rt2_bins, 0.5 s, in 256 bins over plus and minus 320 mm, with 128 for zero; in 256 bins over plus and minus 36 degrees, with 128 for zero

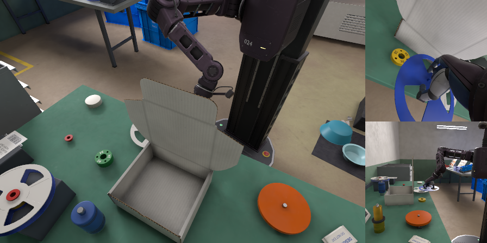R 468 7 74, 0 -5 -100, 100 8 0, 21, tips 13 16 90, 14 62 92, 5 37 57, -8 35 50, -18 34 46. Base. Camera 823 308 617, -47 -47 -74, -70 72 -1

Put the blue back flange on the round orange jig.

0 128 128 128 128 128 128 200 128 128 128 128 128 128 128 128 128 128 128 128 128 128 128 109 186 138
